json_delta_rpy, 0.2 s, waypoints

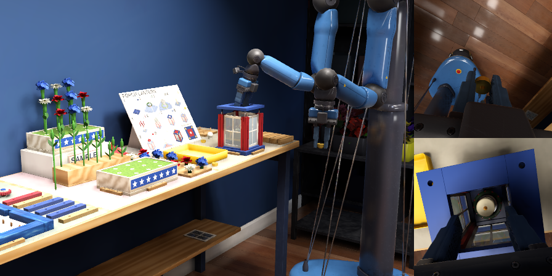R 436 -292 1051, 20 -21 -96, -79 -61 -3, 64. L 387 371 1008, 6 2 -100, 83 -55 3, 23. Base. Camera 1296 2062 1425, -28 -94 -21, -96 28 0

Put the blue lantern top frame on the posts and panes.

{"right": {"position": {"x": -2.2, "y": 0.3, "z": -7.7}, "rotation": {"roll": 0.2, "pitch": -0.5, "yaw": -0.1}, "grip": 0.76}, "left": {"position": {"x": -0.1, "y": 0.2, "z": 0.4}, "rotation": {"roll": 0.1, "pitch": 0.0, "yaw": 0.6}, "grip": 0.00}, "base": {"forward": 0.5, "left": 0.2, "turn_left": 0.0}}
